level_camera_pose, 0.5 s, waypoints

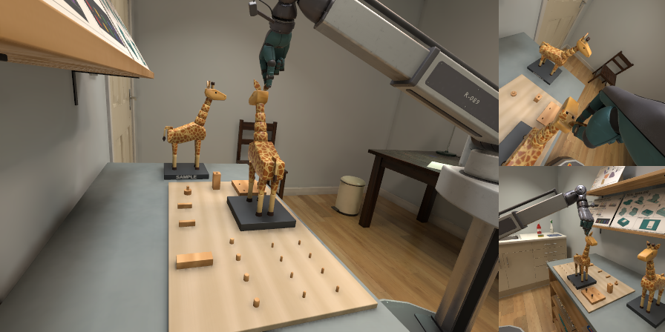R 52 -26 756, 11 98 -15, -23 17 96, 0, tips 17 41 122, 17 56 121, 7 33 70, -8 28 65, -16 31 56. Camera 354, 3 28 96, 100 -10 0
R513493439511598485477517596000t500500500i500500500m500500500r500500500l500500500

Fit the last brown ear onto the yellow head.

R513493439512599490476513596000t503513495i501491497r500500499l500500501
